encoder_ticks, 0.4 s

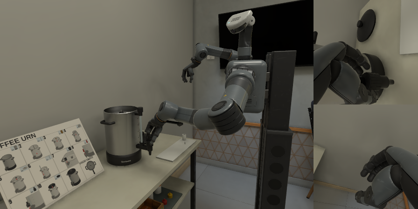R joints 113 128 -90 135 -97 83 -121, 400 -338 398, 1 -1 -100, 87 -50 1, 30, tips 16 23 124, 26 70 125, 6 70 125, -13 40 66. L joints 8 74 -37 134 32 -44 0, 494 209 140, 37 23 -90, -51 86 0, 46, tips 17 -15 124, 26 -78 124, 6 -78 125, -13 -40 67. Torso joints 672. Base. Camera 116 1163 539, 33 -92 -20, -94 -33 -3
3332,3500,1020,3579,946,2991,668,30,16,23,124,26,70,125,6,70,125,-13,40,66,2140,2887,1624,3571,2407,1549,2050,46,17,-15,124,26,-78,124,6,-78,125,-13,-40,67,672,0,0,2048

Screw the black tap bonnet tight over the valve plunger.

3332,3500,1020,3580,946,2991,669,31,17,23,123,26,70,125,6,69,125,-13,40,66,2121,2801,1627,3573,2262,1421,2188,46,17,-15,124,26,-78,125,6,-78,125,-13,-40,66,672,0,0,2048
